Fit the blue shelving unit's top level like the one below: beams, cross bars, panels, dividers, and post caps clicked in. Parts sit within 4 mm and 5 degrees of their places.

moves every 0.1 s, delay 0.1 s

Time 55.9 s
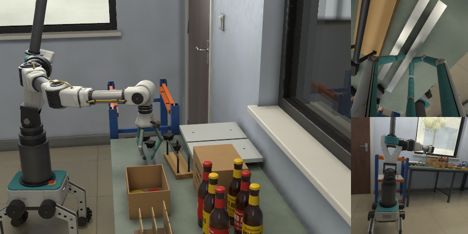C519 R473705705500600499402500480012t500483698i504509695m497509695e383639717

R490471566501483499500e498494499
R490473568501483500500
R490473568501483500500
R491473568501483500500
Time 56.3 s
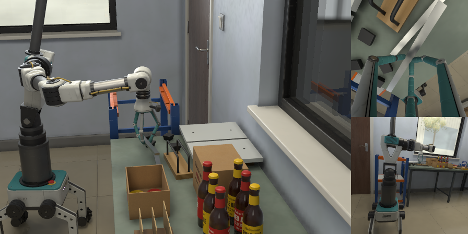C519 R470696726502600500407502462012t500483698i504509695m497509695e381636715

R490473569501482499500
R490473569501482499500
R490474568501482499500
R491474568501483500500i464472475m535472475e520492515
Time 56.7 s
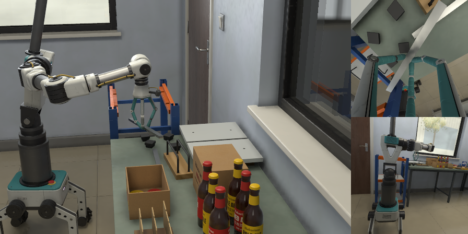C519 R468687749503600500417503444011t500483698i504509695m497509695e384634718

R491475568501483500500e521490517
R491476569501483500500
R490478570501482500500
R490482570501482500500
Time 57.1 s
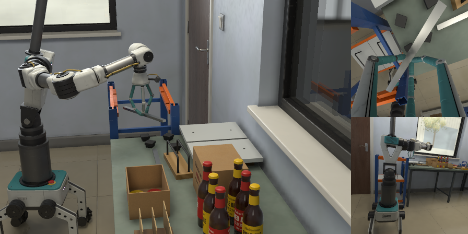C519 R465679772503600502430503429011t500483698i504509695m497509695e392630723

R490485571502482500500
R491488571502482499500
R490490572502482499500e527495531
R490494572501482499500e528494535
